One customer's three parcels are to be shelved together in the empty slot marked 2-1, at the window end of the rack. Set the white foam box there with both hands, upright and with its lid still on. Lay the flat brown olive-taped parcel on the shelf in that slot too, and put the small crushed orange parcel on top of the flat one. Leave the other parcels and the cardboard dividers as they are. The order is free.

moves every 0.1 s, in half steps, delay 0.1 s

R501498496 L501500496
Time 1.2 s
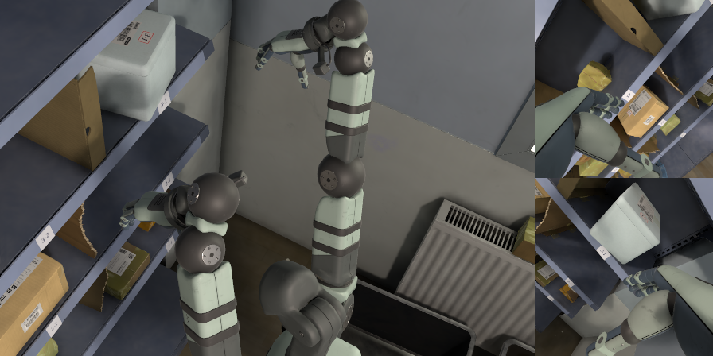C553 R533739492499600501411499546081t513490603i518589604m503590605r489590602e564759446 L484740399500600500589500454081t513510603i518411604m503411605r489410602e510754342

R494502501500500502500 L493498491502502498500
R483508510497500506500 L481498488507504495500
R466518526494498513500e507506509 L464496483511508489500
R450530542490496519500e503514521 L444492481518512484500
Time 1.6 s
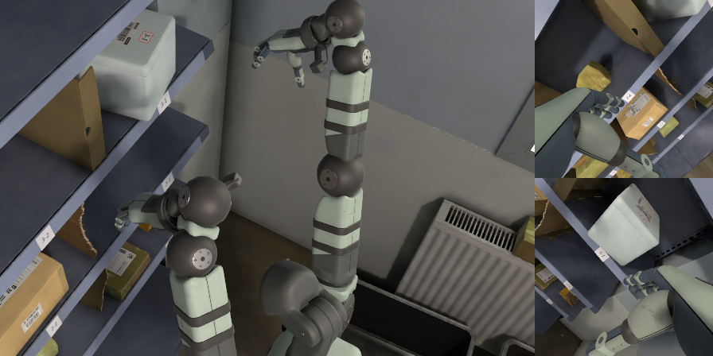C553 R530740494496600499411497545081t513490603i518589604m503590605r489590602e564759447 L481740398503600503588499452081t513510603i518411604m503411605r489410602e509754340

R447538550485494522500e499524536 L437492492523512479500
R451542550481494526500e496532544 L438492508525512477500
R466542546476492527500e498536544 L452494528527512477500
R479542538475490525500e501536542 L470498545527512477500e463520520
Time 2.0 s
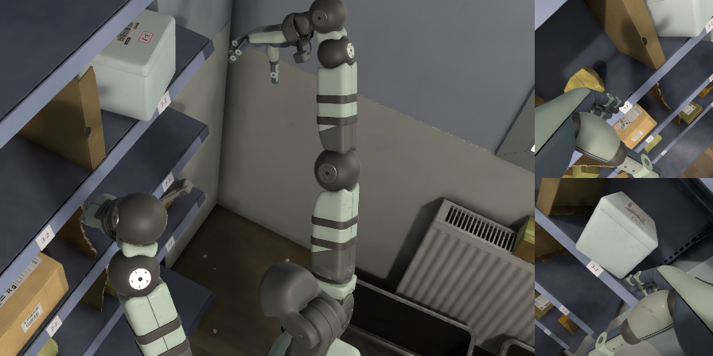C553 R519749504479597486410487542081t513490603i518589604m503590605r489590602e564764454 L468738399520596519582494443081t513510603i518411604m503411605r489410602e497755338

R490538529475490525500e505536539 L483502552525510475500e478516517
R493536521473490523500 L493508556525510475500e477518519
R492536517473490523500 L494514560525510475500
R490538517473490523500 L492520563525510475500
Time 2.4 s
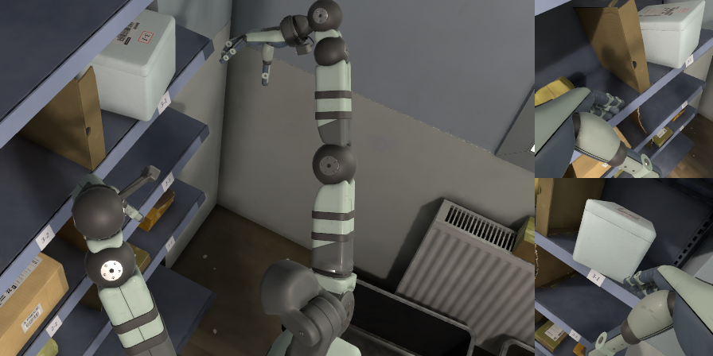C553 R515758511465586464410479539081t513490603i518589604m503590605r489590602e564772462 L466739413540585534576491435081t513510603i518411604m503411605r489410602e490759342

R492538517471490523500 L496526564527512477500
R494538517471492523500 L502528561529512477500
R494538515473492523500 L505532559529512477500
R494536513473492523500 L507536557529512479500
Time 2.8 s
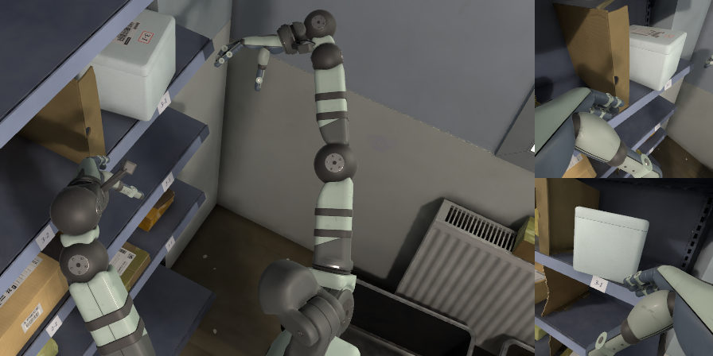C553 R513766516454569444412472538081t513490603i518589604m503590605r489590602e567780469 L465744428557568545568491427081t513510603i518411604m503411605r489410602e485760339

R494538515471492523500 L507540557531510482500
R492540515471492523500 L507544559531510482500
R490540513471494521500 L509548558533508482500
R493538509471496521500 L513550556535506482500
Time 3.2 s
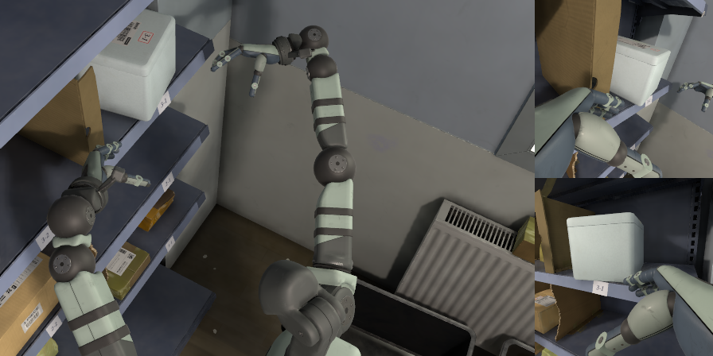C553 R511774520448547428415466539081t513490603i518589604m503590605r489590602e569791475 L467753442570548553560499420081t513510603i518411604m503411605r489410602e478763336

R495536505469496522500 L520552553534502484500
R496536503469496522500 L526554552534498484500
R496534501469500520500 L532556548534494486500
R494530497468502516500 L537558545532490486500
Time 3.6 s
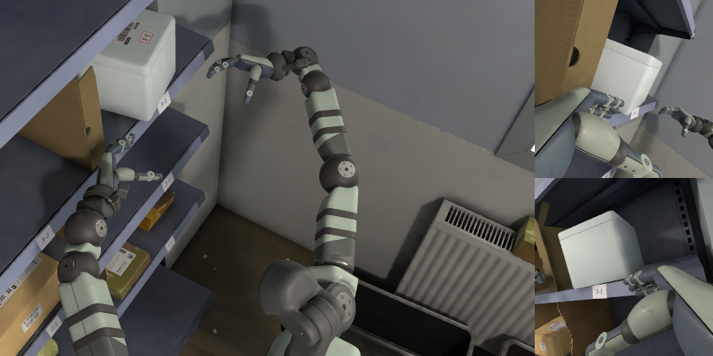C553 R509782522445520419419463546081t513490603i518589604m503590605r489590602e574803479 L472764454575524561560512421081t513510603i518411604m503411605r489410602e473767337

R498520488468506510500 L541554539528482485500
R503508480469512504500 L546548532524476487500
R508486471472516496500 L554536521516470488500
R509472461475518489500 L555524509506468487500
